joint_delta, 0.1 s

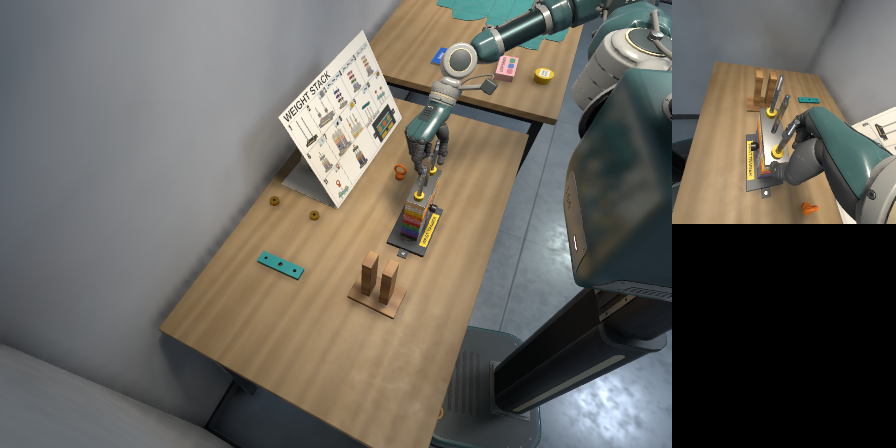R joints 95 106 -124 124 115 -45 -43, 279 -277 197, -23 24 -94, 70 71 1, 26, tips 15 19 124, 15 77 125, 6 44 74, -10 40 65, -22 39 59. Torso joints 765. Base. Camera 338 371 868, 15 -55 -82, -98 -21 -4

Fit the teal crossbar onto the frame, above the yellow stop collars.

R503530577530501433547502t500498500i500500500m500500500r500500500l500500500 B500500500
